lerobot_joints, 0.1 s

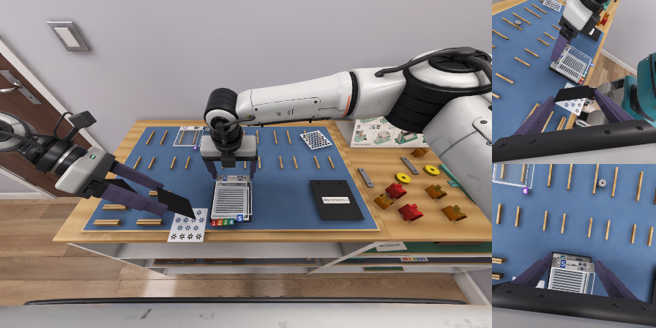R joints 97 5 -103 89 -93 77 85, 459 41 929, 17 0 -99, 0 -100 0, 106. L joints 85 84 -90 122 -59 64 -23, 347 217 986, -1 -63 -77, -78 -48 40, 99. Torso joints 388. Base. Head 0 50. Camera 147 0 1352, 64 0 -77, 0 -100 0
{"right_j1.pos": 97.0, "right_j2.pos": 4.8, "right_j3.pos": -103.1, "right_j4.pos": 89.3, "right_j5.pos": -92.7, "right_j6.pos": 76.7, "right_j7.pos": 85.1, "right_grip.pos": 83, "left_j1.pos": 85.2, "left_j2.pos": 84.5, "left_j3.pos": -90.1, "left_j4.pos": 122.0, "left_j5.pos": -58.7, "left_j6.pos": 64.4, "left_j7.pos": -22.7, "left_grip.pos": 78, "t1.pos": 387.6, "forward.pos": 0.0, "left.pos": 0.0, "turn_left.pos": 0.0, "pan.pos": 0.0, "tilt.pos": 50.1}

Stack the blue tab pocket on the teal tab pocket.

{"right_j1.pos": 96.2, "right_j2.pos": 3.7, "right_j3.pos": -103.5, "right_j4.pos": 87.5, "right_j5.pos": -93.3, "right_j6.pos": 76.1, "right_j7.pos": 84.6, "right_grip.pos": 80, "left_j1.pos": 85.2, "left_j2.pos": 84.5, "left_j3.pos": -90.1, "left_j4.pos": 122.0, "left_j5.pos": -58.7, "left_j6.pos": 64.4, "left_j7.pos": -22.7, "left_grip.pos": 74, "t1.pos": 387.6, "forward.pos": -0.1, "left.pos": 0.0, "turn_left.pos": 0.0, "pan.pos": 0.1, "tilt.pos": 50.0}
